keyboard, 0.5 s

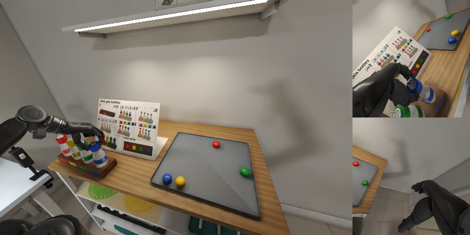R 375 104 113, 0 100 0, 64 0 77, 96, tips 15 -12 123, 21 106 124, 4 106 125, -13 107 122, -28 104 102. L -399 359 440, 9 99 6, -77 11 -62, 37, tips 16 -20 124, 24 -72 125, 7 -73 125, -10 -43 56, -22 -42 51. Base. Camera 512, -3 49 87, 100 7 0

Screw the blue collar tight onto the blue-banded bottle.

L> a1 f7 s1 k3 j4 x15
